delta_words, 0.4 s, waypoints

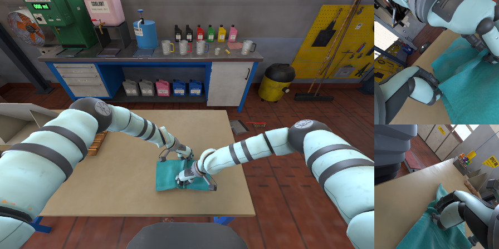R -8 642 246, -2 100 -1, -100 -2 0, 0, tips 14 38 100, 18 50 103, 4 52 103. L -9 642 367, 1 100 0, -100 1 -8, 0, tips 14 -37 100, 17 -49 103, 4 -50 103. Base. Head 0 45. Camera 1502, 0 72 69, 100 0 0

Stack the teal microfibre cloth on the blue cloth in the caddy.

R down 3 near 1 tipaway 0 open 9t498491504i500503502m500501502 L down 3 tipaway 0 open 7t499506504i500498502m500498502 B500500500
